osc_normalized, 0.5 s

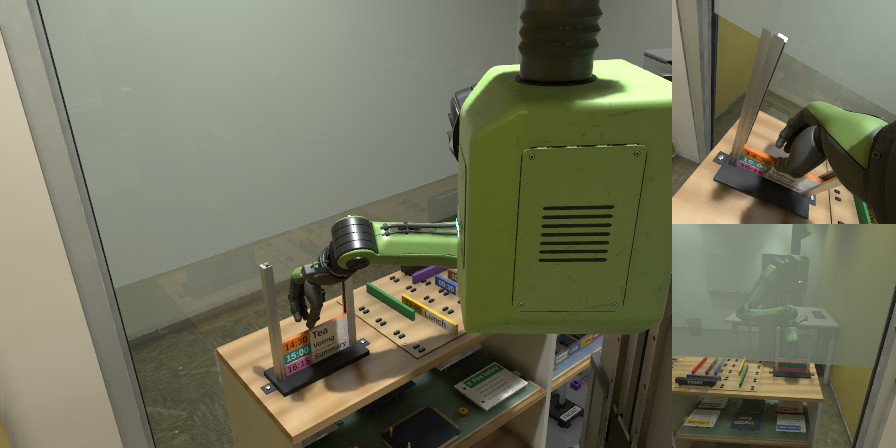R 377 -340 110, 14 5 -99, 63 -78 5, 14, tips 15 32 124, 24 61 125, 7 62 125, -10 40 66. Base. Camera 178 540 698, 13 -90 -41, -99 -11 -7

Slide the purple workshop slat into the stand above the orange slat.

[-0.149, 0.211, 0.053, 0.066, -0.134, 0.298, 0.71, 0.000, 0.000, 0.000, 0.000, 0.000, 0.000, 0.000, 0.000, 0.000, 0.000, 0.000, 0.000, 0.000, 0.000, 0.000]
